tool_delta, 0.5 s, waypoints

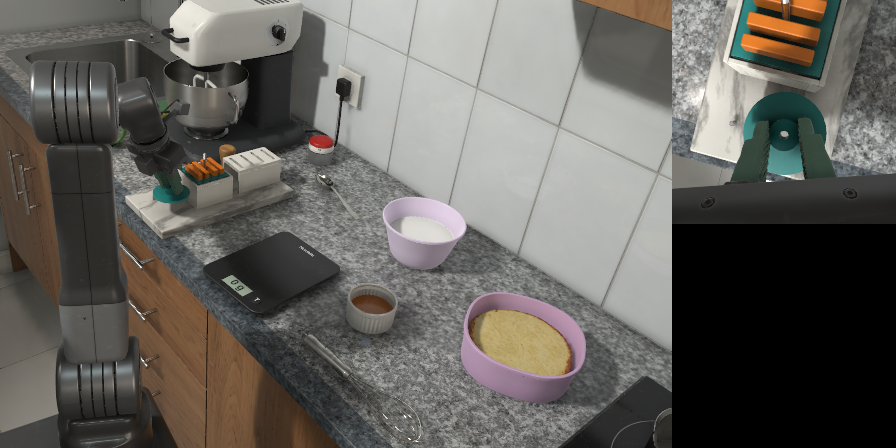R -254 725 1198, 19 92 33, 86 0 -50, 24. Base. Camera 808, 6 55 84, 99 -11 0

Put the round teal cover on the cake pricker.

R554503445496500510496 B500500500
